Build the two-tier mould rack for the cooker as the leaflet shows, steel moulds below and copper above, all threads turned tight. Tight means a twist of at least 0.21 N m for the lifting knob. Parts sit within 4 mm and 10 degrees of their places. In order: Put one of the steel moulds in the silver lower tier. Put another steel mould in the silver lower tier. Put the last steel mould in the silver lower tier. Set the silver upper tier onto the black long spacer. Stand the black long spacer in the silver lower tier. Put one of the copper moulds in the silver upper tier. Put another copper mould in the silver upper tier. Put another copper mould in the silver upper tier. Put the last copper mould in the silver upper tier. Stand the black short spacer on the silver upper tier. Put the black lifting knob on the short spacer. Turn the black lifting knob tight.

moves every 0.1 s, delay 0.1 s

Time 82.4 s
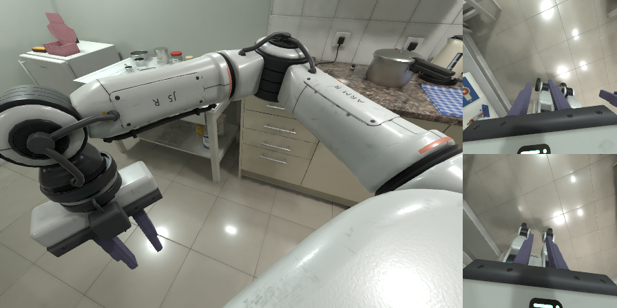C544 R461591279507599492578500563034e519527327 L416584246500600500557500582045e383506180

B524501522
B530501527
B535501531
B539501535
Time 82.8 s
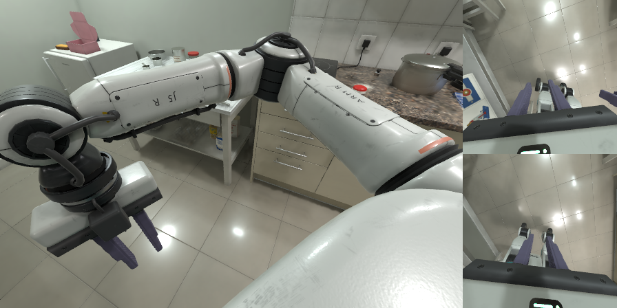C544 R461591279507599492578500563034e520527326 L416584246500600500557500582045e384506179

L499500500 B543502539
R499500499 B548502544
B552502547
R499500500499499500500 B556502550
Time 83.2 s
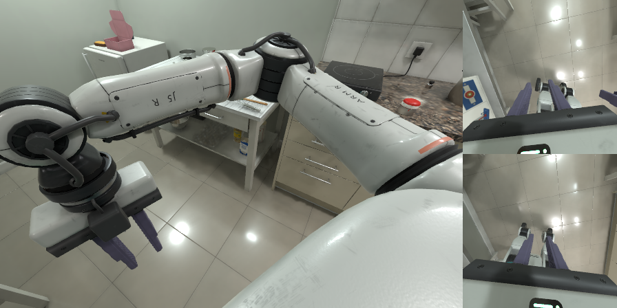C544 R461591278507599492578500563034e522527325 L416584246500600500557500582045e384506179

B559503554
R500500500500500500500 B563503557
B565504559
B568504561
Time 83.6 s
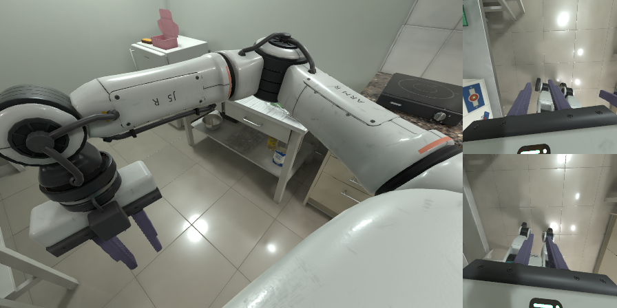C544 R461591278507599492578500563034e523527324 L416584246500600500557500582045e384506179

B569504563
B571504564
B572504565
B574505567
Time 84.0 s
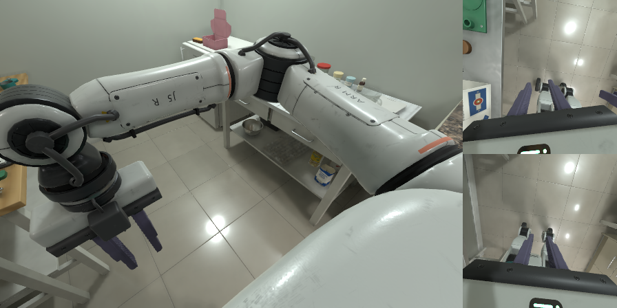C544 R461591278507599492578500563034e523527323 L416583246500600500557500582045e384506179

B574505567
B574505567
L500500499 B573504566
B573504566
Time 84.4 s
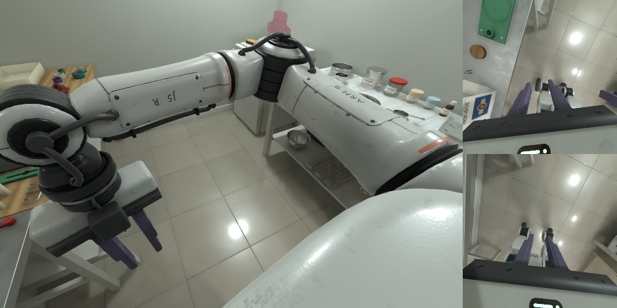C544 R461591278507599492578500563034e523527323 L416584246500600500557500582045e384506179

B572504565
B570504564
B568504562
B566504559
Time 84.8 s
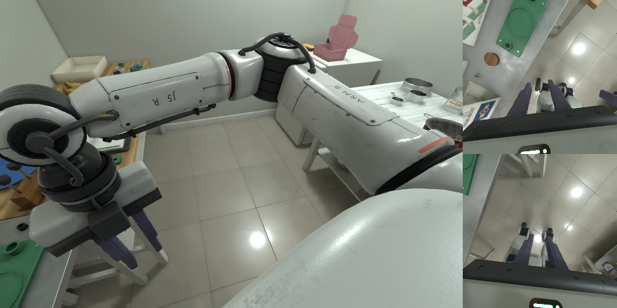C544 R461591278507599492578500563034e523527323 L416584246500600500557500582045e384506179

B563503557
B560503555
B556503552
B553503548
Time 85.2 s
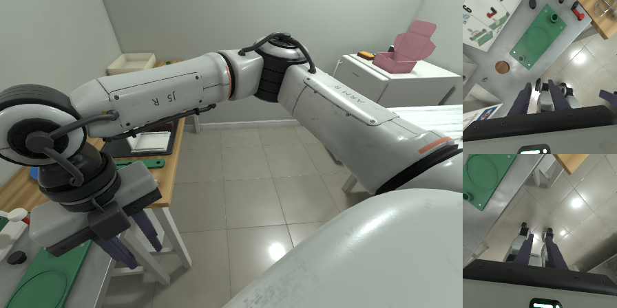C544 R461591278507599492578500563034e522527324 L416584246500600500557500582045e384506179

B549502544
B545501540
B540501537
B536501533
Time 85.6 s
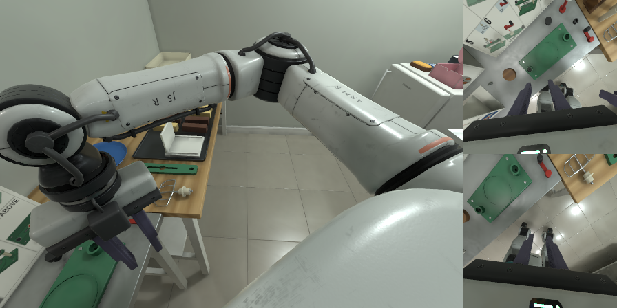C544 R461591278507599492578500563034e521527325 L416584246500600500557500582045e384506179

L500500500 B531501528
B526500523
R501500500 B521500518
L501500500 B515500514
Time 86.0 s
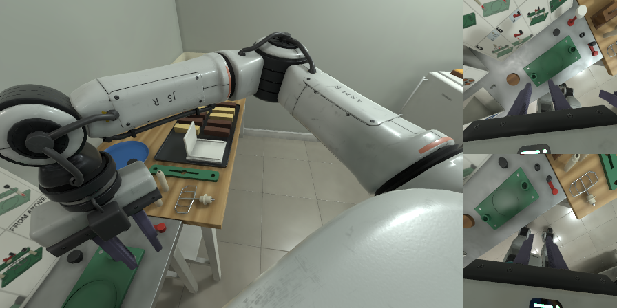C544 R461591278507599492578500563034e520527326 L416584246500600500557500582045e384506179

B510500509
hold
hold
hold
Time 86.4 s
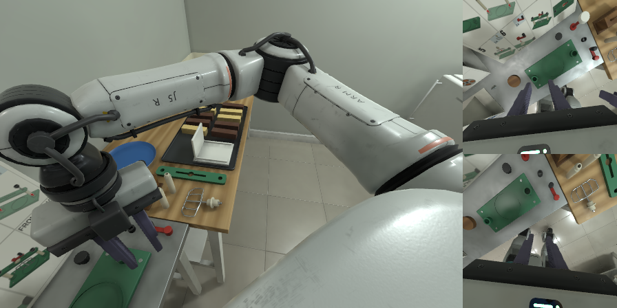C544 R461591278507599492578500563034e518527327 L416584246500600500557500582045e383506179

hold
hold
R493504506500504500500 L498505507500496500500
R486509512500509500500 L495510515500491500500
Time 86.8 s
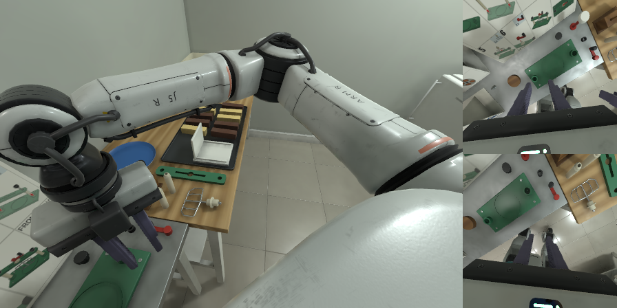C544 R461591279507599492578500563034e518527327 L416584247500600500557500582045e383506179

R480513518500514500500 L492515522500486500500
R475515522500517500500 L491518526500483500500
R473516524500518500500 L491519528500483500500
R473517524500518500500 L491519529501483500500e497509527
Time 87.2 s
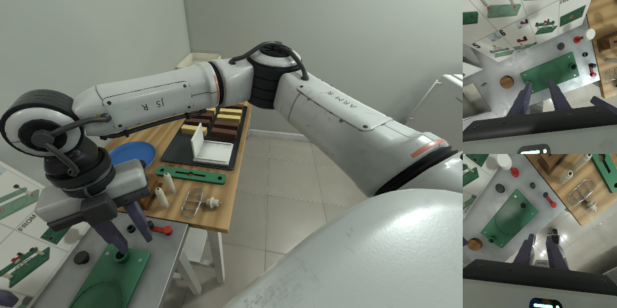C544 R451597287505599490590500544034e516530326 L412591256500600499538501593045e383505188

R474517524501518501500 L491520529501482500500e497511525
R473518523501518501500 L491520528501482500500
R474518523501518501500 L491520528501482501500
R474519522500518501500 L491520527501482500500
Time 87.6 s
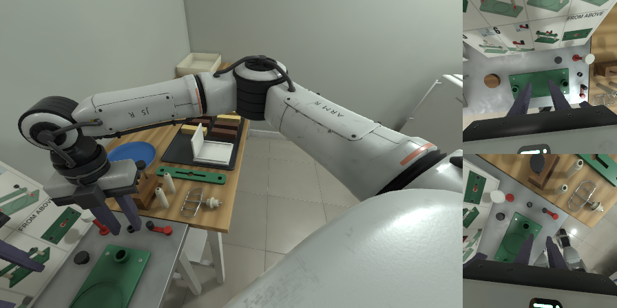C544 R440605297503599489598499518034e511534324 L408600269500600500512500599045e382509201

R474521522500518501500 L491521527501483500500
R476523521501517500500 L491521527501483500500
R478528520501515500500 L492523526500483500500
R481531517501512501500 L492525524500483500500
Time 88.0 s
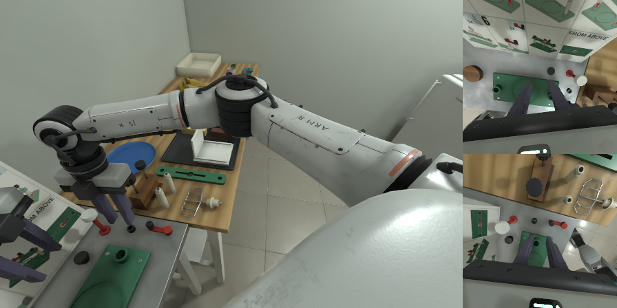C544 R429614306500599489600499492034e505539319 L404609281500600500485500599045e384513213

R487530511501507501500 L493529522501485501500
R494525504 L493531520501489501500
R498514500 L496529512
L498524506501499500500
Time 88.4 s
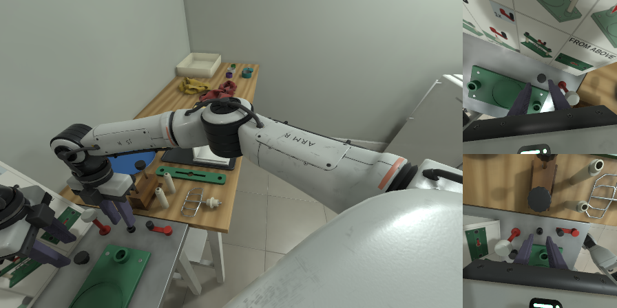C544 R425626310499599489599499483034e500546314 L401622290500600499466501594045e386520224

R500500500 L499513501
L500504500
hold
hold
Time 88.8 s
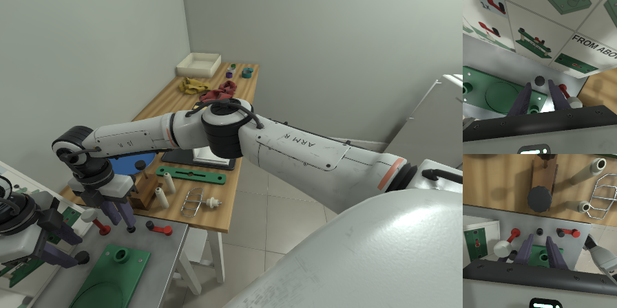C544 R425627310499599490599500483034e500547314 L401627290500600500466500594045e387524226

R500512502 L499511500
R499523503 L499522500
R499526501 L499526500
R499521500 L499520500e499517502
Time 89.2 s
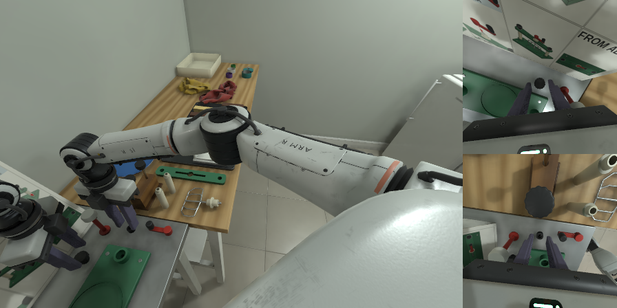C544 R425633311499599490599499483034e499550313 L401633290500600500466500594045e387526227

R500512500 L500511500e498513499
hold
L500500500
R500500500500500500478 L500500500500500500476
hold
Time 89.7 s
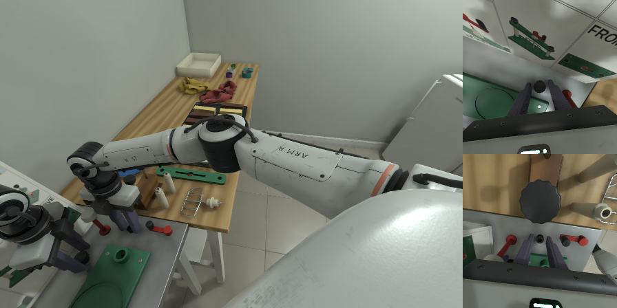C544 R424637311499599490599500483034e498553311 L401637290500600500466500594045e386531227

hold
hold
hold
hold
hold
